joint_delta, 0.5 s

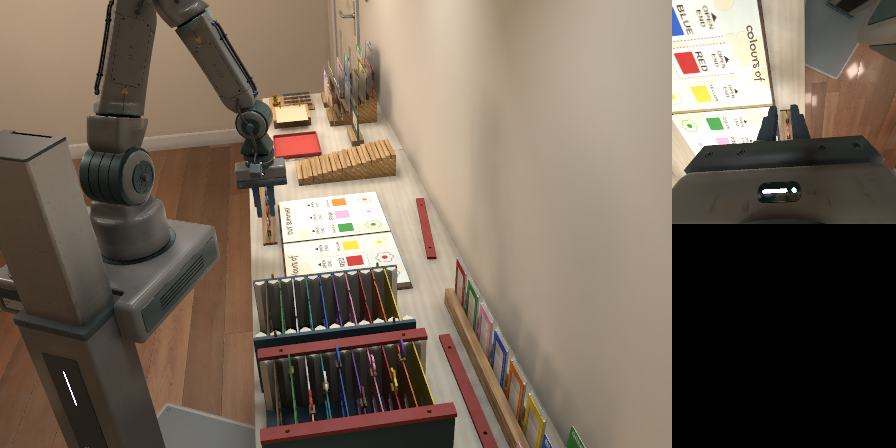R joints -1 22 -44 143 37 25 78, 292 -188 133, -1 0 -100, -46 89 0, 18. Torso joints 589. Base. Camera -811 -805 847, 79 32 -52, 34 -94 -5

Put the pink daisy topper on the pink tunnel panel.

R611569656497653419388500 B500500500
